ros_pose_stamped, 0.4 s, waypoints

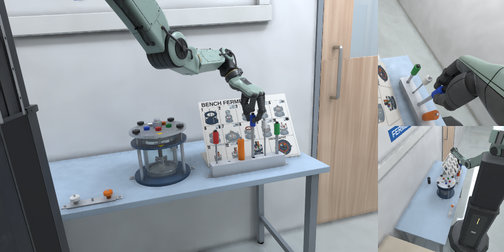R 601 341 217, 0 0 -100, 51 -86 0, 11, tips 20 40 149, 32 69 150, 8 71 150, -13 51 68. Base. Camera 195 -532 439, 17 96 -24, 98 -19 -8
pose: {position: {x: 0.6012, y: 0.3409, z: 0.2169}, orientation: {x: -0.964, y: -0.264, z: -0.003, w: 0.001}}
gripper: {position: 0.0112}
thumb: {thumb_x: 0.0196, thumb_y: 0.0399, thumb_z: 0.1486}
index: {index_x: 0.0315, index_y: 0.0691, index_z: 0.1504}
middle: {middle_x: 0.0077, middle_y: 0.0715, middle_z: 0.1498}
ring: {ring_x: -0.0134, ring_y: 0.0514, ring_z: 0.0677}
base: {forward: 0.0000, left: 0.0000, turn_left: 0.000}

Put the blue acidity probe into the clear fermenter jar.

pose: {position: {x: 0.5716, y: 0.3699, z: 0.2575}, orientation: {x: -0.926, y: -0.377, z: 0.000, w: -0.002}}
gripper: {position: 0.0000}
thumb: {thumb_x: 0.0215, thumb_y: 0.0611, thumb_z: 0.1419}
index: {index_x: 0.0292, index_y: 0.0577, index_z: 0.1464}
middle: {middle_x: 0.0080, middle_y: 0.0626, middle_z: 0.1461}
ring: {ring_x: -0.0133, ring_y: 0.0507, ring_z: 0.0681}
base: {forward: 0.0001, left: 0.0000, turn_left: -0.001}
